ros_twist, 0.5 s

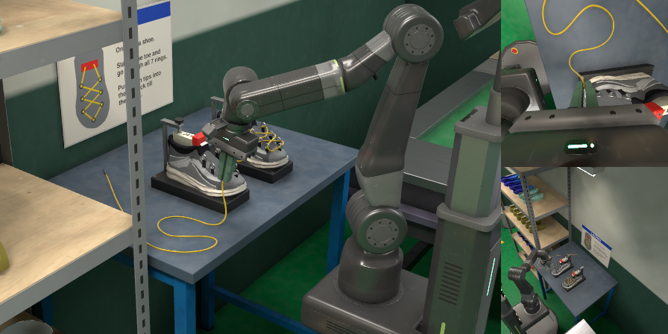R 373 152 107, 18 1 -98, 98 2 18, 4. Base. Camera -530 1361 859, 51 -74 -44, -82 -58 3

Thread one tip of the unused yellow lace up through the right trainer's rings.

twist: {linear: {x: 0.012, y: -0.027, z: -0.015}, angular: {x: 0.01, y: -0.02, z: -0.01}}
gripper: {position: 0.000}
cmd_vel: {linear: {x: 0.000, y: 0.000}, angular: {z: 0.000}}
